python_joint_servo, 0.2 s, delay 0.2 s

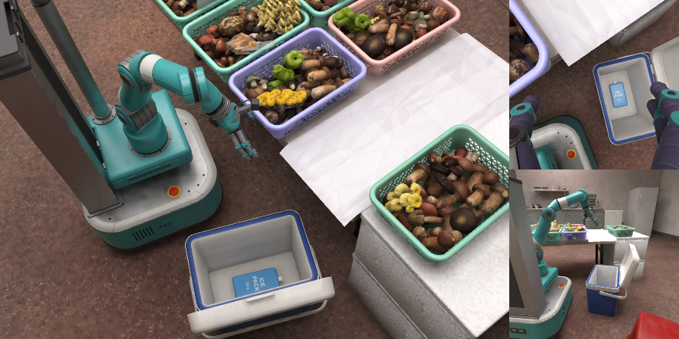R joints 65 19 52 -15 106 13, 315 -370 708, 44 -18 -88, -33 -94 3, 104, tips 0 -60 122, 10 59 123, -10 59 123. Torso joints 10. Camera 131 -1092 1773, 12 51 -85, 93 -37 -8
arm.servo_j([1.130, 0.333, 0.901, -0.265, 1.859, 0.235])
arm.gripper.move(0.104)
arm.move_thumb(0.000, -0.060, 0.122)
arm.move_index(0.010, 0.059, 0.123)
arm.move_middle(-0.010, 0.059, 0.123)
torso.move(0.010)

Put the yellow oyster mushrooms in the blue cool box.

arm.servo_j([0.879, 0.207, 1.018, -0.260, 1.695, 0.572])
arm.move_thumb(0.000, -0.060, 0.123)
arm.move_index(0.010, 0.058, 0.123)
arm.move_middle(-0.010, 0.058, 0.123)
